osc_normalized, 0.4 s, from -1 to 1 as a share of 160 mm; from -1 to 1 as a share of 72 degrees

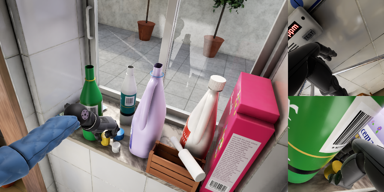R 439 -487 43, 8 4 -100, 88 -47 5, 28, tips 17 25 123, 25 68 125, 6 70 124, -13 41 59. L 478 250 477, 0 0 -100, -100 0 0, 96, tips 17 13 122, 29 -106 123, 6 -107 125, -18 -107 121. Camera -23 -793 630, 78 28 -56, 40 -91 11

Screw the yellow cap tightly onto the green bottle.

[-0.056, -0.039, 0.307, 0.152, -0.081, -0.070, 0.72, 0.000, 0.000, 0.000, 0.000, 0.000, 0.000, 0.000, 0.000, 0.000, -0.001, 0.011, -0.018, 0.000, 0.000, 0.000, 0.000, 0.000, 0.000, -1.00, 0.000, 0.000, 0.000, 0.000, 0.000, 0.000, 0.000, 0.000, 0.000, 0.000, 0.000, 0.000]
